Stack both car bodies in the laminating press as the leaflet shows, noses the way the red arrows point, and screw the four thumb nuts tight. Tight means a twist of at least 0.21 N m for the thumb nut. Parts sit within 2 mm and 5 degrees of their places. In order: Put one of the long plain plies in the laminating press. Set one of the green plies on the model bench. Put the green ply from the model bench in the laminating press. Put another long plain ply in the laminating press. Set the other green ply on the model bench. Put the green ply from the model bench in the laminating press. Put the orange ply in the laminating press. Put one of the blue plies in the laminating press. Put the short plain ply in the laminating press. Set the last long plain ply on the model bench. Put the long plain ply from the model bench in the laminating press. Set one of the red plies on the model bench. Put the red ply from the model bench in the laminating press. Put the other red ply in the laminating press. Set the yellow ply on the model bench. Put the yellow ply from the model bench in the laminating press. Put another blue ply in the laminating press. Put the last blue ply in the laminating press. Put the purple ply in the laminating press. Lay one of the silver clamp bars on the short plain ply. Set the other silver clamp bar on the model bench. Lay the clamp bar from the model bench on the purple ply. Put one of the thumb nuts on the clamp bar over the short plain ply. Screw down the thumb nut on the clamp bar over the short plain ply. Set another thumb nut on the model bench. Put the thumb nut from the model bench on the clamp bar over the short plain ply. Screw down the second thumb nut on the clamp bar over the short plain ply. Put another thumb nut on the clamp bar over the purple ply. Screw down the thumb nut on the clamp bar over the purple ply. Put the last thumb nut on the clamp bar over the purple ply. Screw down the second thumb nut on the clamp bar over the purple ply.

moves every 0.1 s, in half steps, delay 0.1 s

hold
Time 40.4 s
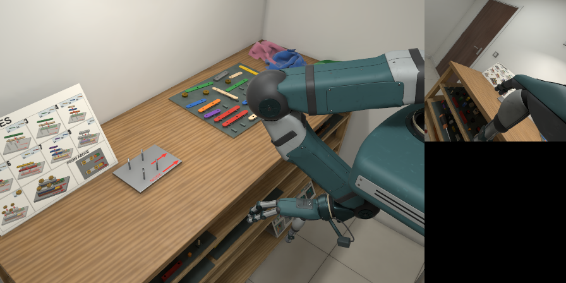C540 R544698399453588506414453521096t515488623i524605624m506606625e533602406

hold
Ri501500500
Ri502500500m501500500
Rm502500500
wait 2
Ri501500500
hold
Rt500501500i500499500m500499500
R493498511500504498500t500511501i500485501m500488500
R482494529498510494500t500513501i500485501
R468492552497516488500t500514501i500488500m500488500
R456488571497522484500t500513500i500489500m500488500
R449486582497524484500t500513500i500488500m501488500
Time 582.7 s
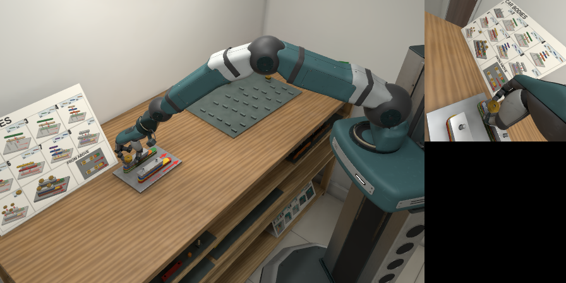C540 R439716483500600500402500519017t517526624i515574626m507544574e538611467

R455502518i500493499
R461502491500498500500i500498500
R487500471500494500500t499500500i500501500
R494498461501494502500
R489500461501494502500t506504500
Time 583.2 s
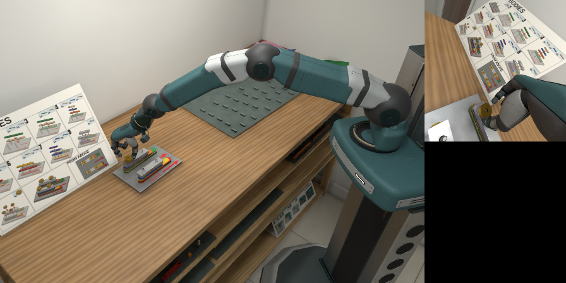C540 R434716485501600500402501519019t510522624i515568625m507544574e537617468

R515500469t510507500
R543498483t511511500
R538498507500502500500t504506499
R512498527500506500500t499500500
R506502539499506498500i499498500
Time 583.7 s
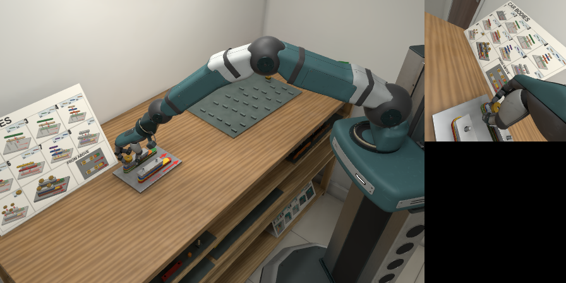C540 R439715480499600500401499517015t518527624i516571625m507544574e538611466

R511500545500508500500t498498500
R488500538i499494500
R456500520500502500500i500494499
R461502491499498498500i500498500
R489500470500496500500i500501500
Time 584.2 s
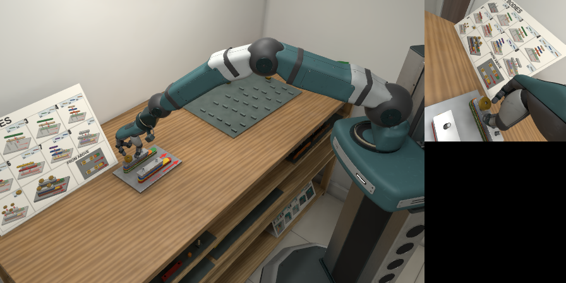C540 R434716487500600500402500521017t515524624i515567625m507544574e537617469

R503498468501494502500
R501498473t506503501
R504500489t508505500
R514500507500502500500t506507500
R513500509t505508499
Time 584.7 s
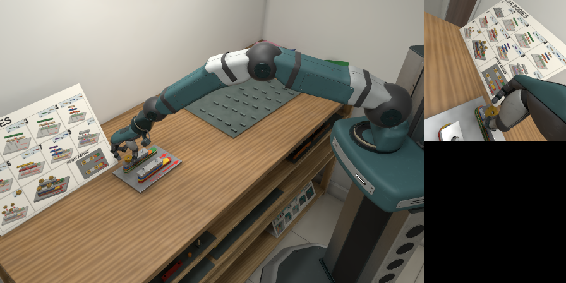C540 R435716482500600500402500518021t513520625i515569626m507544574e537615467

R506498504
Rt500502500
Rt499501500
hold
Rt498501500
R498500501t498500499
hold
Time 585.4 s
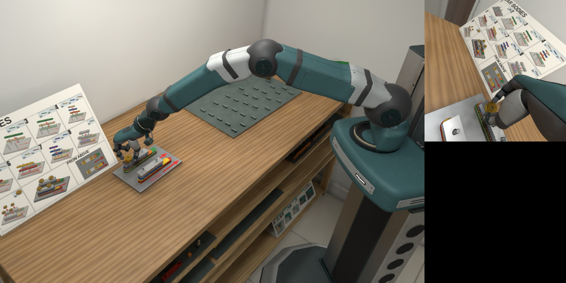C540 R437716483500600500402500518015t516526625i515569626m507544574e538614468

hold
Rt499500500
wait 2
Rt500504500i500494500
hold
Rt500499500i500494500
Rt500501500i500498499
